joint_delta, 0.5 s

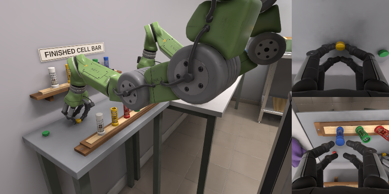R joints -8 -19 58 87 119 147 37, 488 -149 920, 24 0 -97, -1 100 0, 28, tips 18 -22 146, 18 23 146, -18 14 144, -18 -15 144. L joints -8 10 44 44 25 -94 -52, 659 127 822, 35 1 -94, -1 100 0, 19, tips 18 17 146, 18 -18 146, -18 -6 142, -18 6 142. Torso joints 694. Base. Camera 29 509 1191, 51 -77 -38, -83 -55 -1

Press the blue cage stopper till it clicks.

R501497521490486518484485t501508501i500492500m500495503r500504503 L500500501500500499501486t500497500i500505499m500492503r500508504 B500500500
